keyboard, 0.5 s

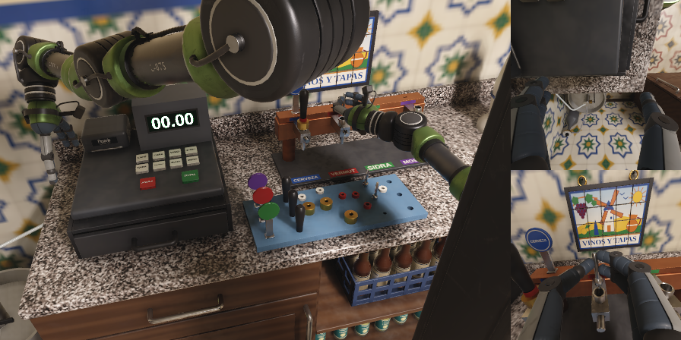R 232 542 1035, -20 7 98, 98 0 20, 3, tips 0 -10 145, 12 9 147, -12 10 146. L -478 537 784, 0 100 0, 9 0 -100, 126, tips 0 75 145, 12 -74 147, -12 -74 147. Base. Camera 1687, -2 60 80, 100 4 0

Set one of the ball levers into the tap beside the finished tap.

R> f14 j1 x3
